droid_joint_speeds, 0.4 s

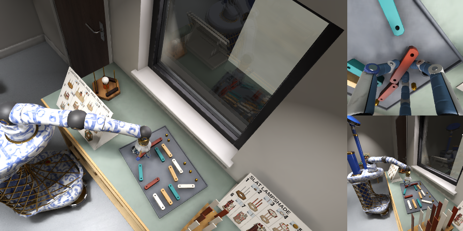R joints 53 75 18 40 -19 67 -132, 501 -471 34, 1 0 -100, -3 100 0, 23, tips 0 -22 146, 16 10 145, -16 10 146. Torso joints 586. Base. Camera 55 -900 1423, 47 30 -83, 71 -69 15

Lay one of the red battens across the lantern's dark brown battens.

[-0.08, -0.44, 0.05, 0.54, -0.01, -0.07, 0.03, 0.94, 0.000, 0.000, 0.000, 0.000, 0.000, 0.000, 0.000, 0.000, 0.000, 0.000, 0.000, 0.000, 0.000]
